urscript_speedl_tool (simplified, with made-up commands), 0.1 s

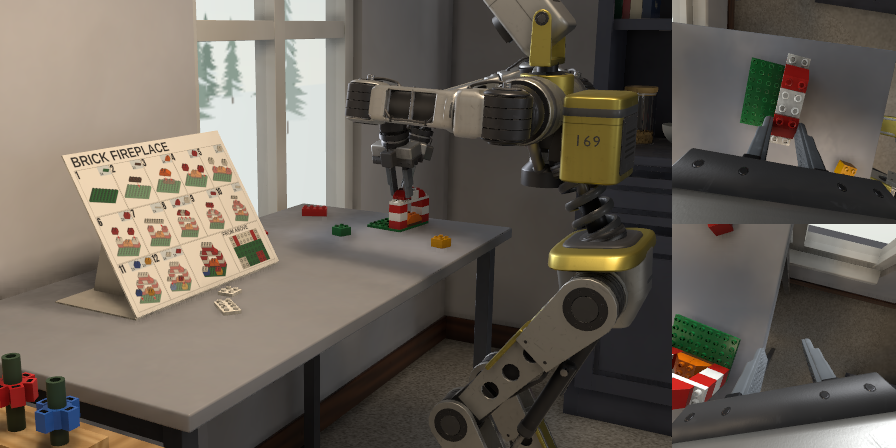R 183 407 2271, -23 97 1, 6 0 100, 50. L 156 385 2063, 15 97 20, 79 0 -61, 31. Base. Camera 479, 0 22 98, 100 0 0

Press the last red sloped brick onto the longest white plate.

right: speedl(in_tool([0.000, 0.000, 0.000, 0.00, 0.00, 0.00]), a=5)
right: rq_move(140)
left: speedl(in_tool([-0.008, 0.000, 0.035, 0.00, 0.00, 0.00]), a=5)
left: rq_move(255)
set_base([0.000, 0.000, 0.00])
